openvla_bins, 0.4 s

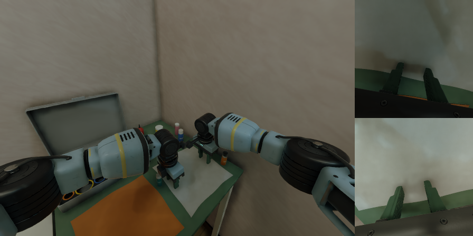R 134 198 639, 9 84 53, -62 -37 69, 39. L -20 256 528, 8 85 52, 62 37 -69, 39. Base. Head -7 28. Camera 1274, 0 -88 -47

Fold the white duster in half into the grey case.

129 136 132 127 128 128 90 128 135 132 129 130 129 90 128 128 128 128 128
